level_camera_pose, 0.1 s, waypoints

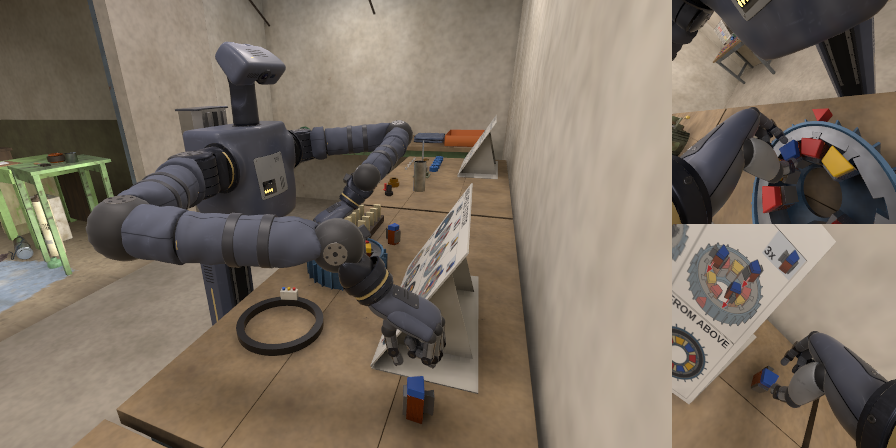R 106 391 433, 3 100 0, 98 -3 -18, 19, tips 15 23 125, 15 71 126, 7 43 74, -10 40 66, -21 39 60. L -40 418 908, -5 100 -1, 96 5 28, 16, tips 15 -25 124, 15 -67 126, 7 -45 63, -10 -42 56, -22 -41 51. Base. Camera 505, -1 36 93, 100 4 0
R527598358503600500598497482019t500500500i500500500m500500500r500500500l500500500 L490604477495600499596505528016t500500500i500500500m500500500r500500500l500500500 B500500500

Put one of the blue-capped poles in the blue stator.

R527602357504600499598496480019i499500500 L490597479495600499596505528019t500502500i500497500m500502503r500501504l500500503
